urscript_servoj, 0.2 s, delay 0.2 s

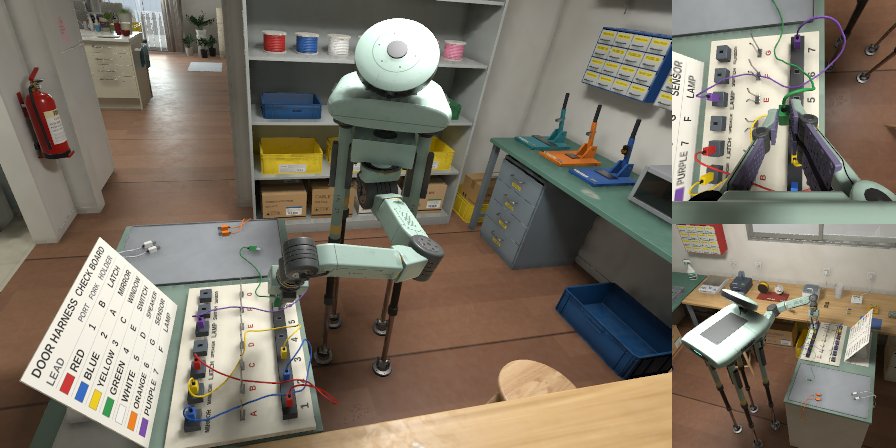R joints -26 88 72 85 63 103 94, 678 -219 170, -40 -31 -86, -36 92 -16, 13. Torso joints 615. Base. Camera 1381 -20 861, -84 -8 -54, -14 99 7
servoj([-0.4560, 1.5388, 1.2487, 1.4836, 1.0931, 1.7970, 1.6482])
rq_move(227)
set_torso([0.615])
set_base([0.000, 0.000, 0.0000])

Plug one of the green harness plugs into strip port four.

servoj([-0.3801, 1.5717, 1.4942, 1.2717, 0.9979, 1.8126, 1.7983])
rq_move(254)
set_base([0.000, 0.000, -0.0004])
